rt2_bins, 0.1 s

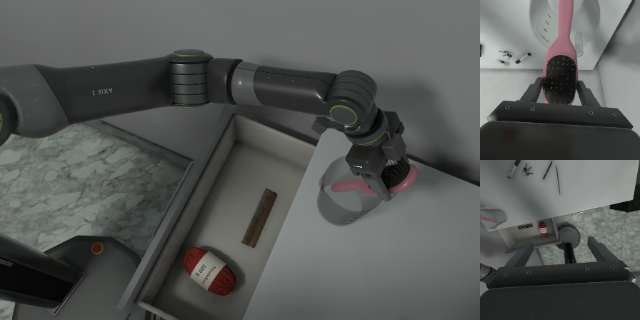R 598 90 767, 0 0 -100, 0 -100 0, 110. L 657 571 477, 62 0 -78, 0 100 0, 69. Camera 561 187 1219, -20 33 -92, 85 52 1

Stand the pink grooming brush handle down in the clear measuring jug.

0 128 128 128 128 128 128 0 128 128 117 128 128 128 117
